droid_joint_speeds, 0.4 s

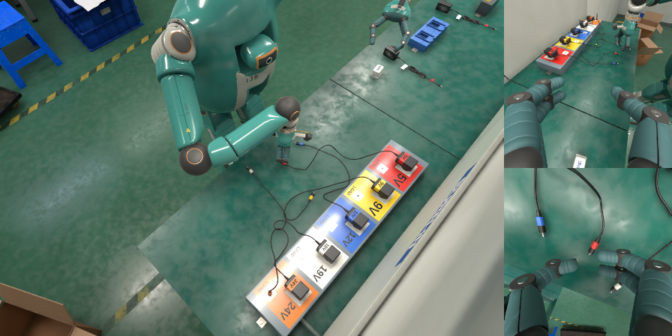R joints 62 45 -57 118 -111 98 -44, 367 -116 857, 1 1 -100, 53 -85 0, 25, tips 0 -22 130, 12 21 131, -12 21 131. L joints -1 84 12 100 -40 67 -161, 401 360 1044, 30 -81 -50, -94 -35 0, 68, tips 0 43 145, 12 -42 146, -12 -42 146. Torso joints 479. Base. Camera 745 -630 1841, -37 34 -86, 72 69 -3

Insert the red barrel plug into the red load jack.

[-0.13, -0.04, 0.08, -0.12, -0.12, 0.02, 0.75, 0.80, 0.000, 0.000, 0.000, 0.000, 0.000, 0.000, 0.000, 0.000, 0.000, 0.00, 0.00, 0.00, 0.00, 0.00, 0.00, 0.00, 0.46, 0.000, 0.000, 0.000, 0.000, 0.000, 0.000, 0.000, 0.000, 0.000, 0.000, 0.000, 0.000, 0.000]
